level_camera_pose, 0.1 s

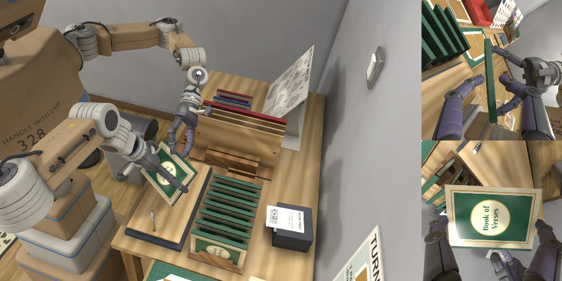R -78 687 579, 44 84 30, -63 5 78, 126, tips 0 -84 140, 0 85 139. L -51 648 617, -17 45 -88, -51 -80 -31, 26, tips 0 21 146, 0 -21 146. Base. Camera 914, 4 69 72, 100 -6 0
R480672395544584530437505578126t500500500i500500500 L487662404483545412449420469026t500500500i500500500 B500500500

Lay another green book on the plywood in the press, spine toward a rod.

R480671395544584530438505578126t500515506i500477509 L488657410483545412449420469026
